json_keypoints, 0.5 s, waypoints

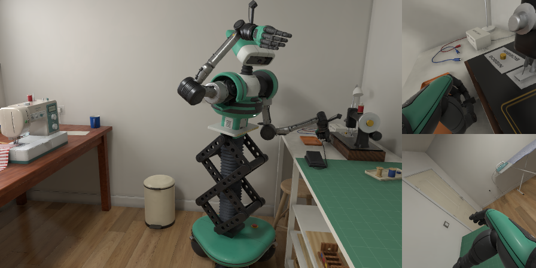R 425 -421 621, 94 27 -20, 26 -96 -9, 96, tips 15 -12 123, 21 106 124, 4 106 125, -13 107 122, -28 104 102. L 395 477 14, 30 17 -94, 50 -86 0, 1, tips 18 -34 106, 19 -56 108, 6 -45 63, -10 -43 55, -22 -42 50. Base. Camera 885 -1579 555, -57 78 -25, 81 59 1
{"right": {"points": [311.7, -453.1, 644.6, 410.0, -365.0, 626.3, 439.6, -476.7, 615.7], "thumb": [15.0, -12.0, 123.1], "index": [21.1, 105.6, 124.2], "middle": [4.0, 106.3, 125.3], "ring": [-12.5, 106.7, 121.6], "little": [-28.1, 104.4, 102.2]}, "left": {"points": [359.6, 456.7, 126.9, 400.7, 468.2, 14.2, 390.0, 486.6, 14.2], "thumb": [18.3, -34.1, 106.0], "index": [18.8, -56.1, 107.9], "middle": [6.5, -44.8, 62.7], "ring": [-9.8, -43.2, 55.3], "little": [-22.0, -42.1, 50.4]}, "base": [0.0, 0.0, 0.000]}

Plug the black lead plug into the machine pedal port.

{"right": {"points": [312.1, -452.7, 644.6, 410.4, -364.6, 626.2, 440.1, -476.3, 615.7]}, "left": {"points": [372.9, 463.3, 127.4, 413.9, 475.4, 14.8, 403.9, 492.7, 14.8], "thumb": [20.1, -52.6, 95.0], "index": [22.6, -37.0, 93.8], "middle": [6.5, -45.4, 62.1], "ring": [-9.9, -43.3, 55.0], "little": [-21.3, -41.3, 51.2]}, "base": [-0.2, -0.1, 0.000]}
